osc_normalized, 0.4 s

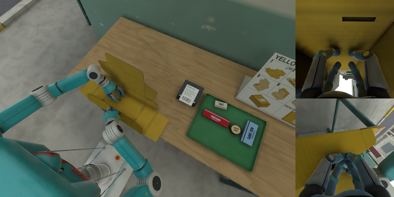R 436 -7 873, 46 61 -65, 37 53 76, 0, tips 0 -6 123, 5 0 123, 0 7 123, -4 0 123. L 537 16 823, -5 -58 -81, 73 53 -43, 29, tips 0 21 123, 22 0 123, 0 -22 123, -21 0 124. Base. Camera 337 -332 1632, 32 22 -92, 49 -87 -4

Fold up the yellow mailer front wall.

[-0.209, 0.008, -0.008, 0.075, -0.255, 0.069, 1.00, 0.000, 0.000, 0.000, 0.000, 0.000, 0.000, 0.000, 0.000, 0.000, 0.000, 0.000, 0.000, 0.000, 0.000, 0.000, 0.000, 0.000, 0.000, 0.33, 0.000, -0.007, 0.000, 0.000, 0.000, 0.000, 0.000, 0.000, 0.000, 0.000, 0.000, 0.000, 0.000, 0.000, 0.000]
